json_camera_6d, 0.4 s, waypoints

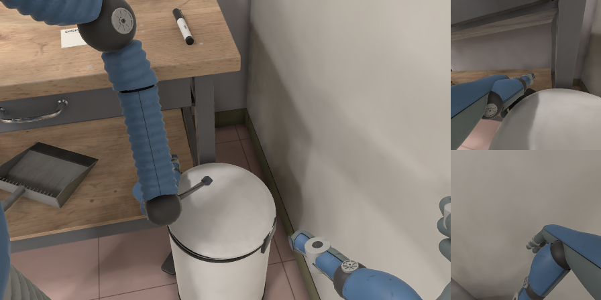R 184 96 510, -13 -40 91, 98 -16 7, 154, tips 26 -17 196, 37 167 199, 7 168 200, -22 168 194. L -146 152 1291, 25 44 86, 66 58 -48, 0, tips 107 -152 127, 40 -109 156, 9 -112 165, -22 -104 157. Camera 1489, 0 -70 -71
{"right": {"position": [0.184, 0.096, 0.510], "rotation": [-0.121, -0.900, -0.419, 0.984, -0.163, 0.066], "gripper": 0.154, "thumb": [0.026, -0.017, 0.196], "index": [0.037, 0.167, 0.199], "middle": [0.007, 0.168, 0.200], "ring": [-0.022, 0.168, 0.194]}, "left": {"position": [-0.146, 0.152, 1.291], "rotation": [0.709, -0.690, 0.143, 0.659, 0.577, -0.483], "gripper": 0.000, "thumb": [0.107, -0.152, 0.127], "index": [0.040, -0.109, 0.156], "middle": [0.009, -0.112, 0.165], "ring": [-0.022, -0.104, 0.157]}}

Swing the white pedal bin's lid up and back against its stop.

{"right": {"position": [0.184, 0.096, 0.510], "rotation": [-0.122, -0.900, -0.418, 0.985, -0.163, 0.064], "gripper": 0.154, "thumb": [0.026, -0.017, 0.196], "index": [0.037, 0.167, 0.199], "middle": [0.007, 0.168, 0.200], "ring": [-0.022, 0.168, 0.194]}, "left": {"position": [-0.112, 0.092, 1.206], "rotation": [0.714, -0.685, 0.145, 0.657, 0.583, -0.478], "gripper": 0.000, "thumb": [0.107, -0.152, 0.127], "index": [0.040, -0.107, 0.155], "middle": [0.009, -0.112, 0.165], "ring": [-0.022, -0.104, 0.157]}}
